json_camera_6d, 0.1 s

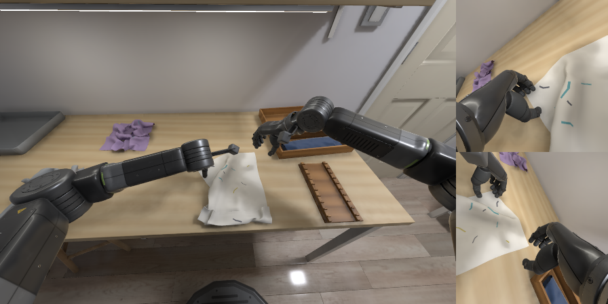R 132 -12 587, -1 67 74, -71 -53 47, 40, tips 15 19 124, 21 75 125, 4 75 125, -12 75 122, -28 77 109. L -94 65 605, -1 68 73, 30 70 -65, 41, tips 15 -19 124, 21 -75 126, 4 -75 125, -13 -74 122, -27 -77 110. Base. Head -3 36. Camera 497, 1 -69 -72
{"right": {"position": [0.132, -0.012, 0.587], "rotation": [-0.704, 0.525, -0.478, -0.710, -0.528, 0.466], "gripper": 0.040, "thumb": [0.015, 0.019, 0.124], "index": [0.021, 0.075, 0.125], "middle": [0.004, 0.075, 0.125], "ring": [-0.012, 0.075, 0.122], "little": [-0.028, 0.077, 0.109]}, "left": {"position": [-0.094, 0.065, 0.605], "rotation": [0.955, -0.209, 0.211, 0.296, 0.703, -0.646], "gripper": 0.041, "thumb": [0.015, -0.019, 0.124], "index": [0.021, -0.075, 0.126], "middle": [0.004, -0.075, 0.125], "ring": [-0.013, -0.074, 0.122], "little": [-0.027, -0.077, 0.110]}, "base": [0.000, 0.000, 0.000], "head": [-0.053, 0.629]}

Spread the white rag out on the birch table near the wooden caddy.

{"right": {"position": [0.132, -0.012, 0.587], "rotation": [-0.704, 0.524, -0.478, -0.710, -0.528, 0.466], "gripper": 0.040, "thumb": [0.015, 0.020, 0.124], "index": [0.021, 0.076, 0.125], "middle": [0.004, 0.074, 0.125], "ring": [-0.012, 0.075, 0.122], "little": [-0.028, 0.077, 0.109]}, "left": {"position": [-0.094, 0.066, 0.606], "rotation": [0.955, -0.208, 0.211, 0.297, 0.704, -0.646], "gripper": 0.030, "thumb": [0.015, -0.024, 0.124], "index": [0.021, -0.069, 0.126], "middle": [0.004, -0.070, 0.125], "ring": [-0.013, -0.068, 0.122], "little": [-0.027, -0.073, 0.110]}, "base": [0.000, 0.000, 0.000], "head": [-0.053, 0.631]}
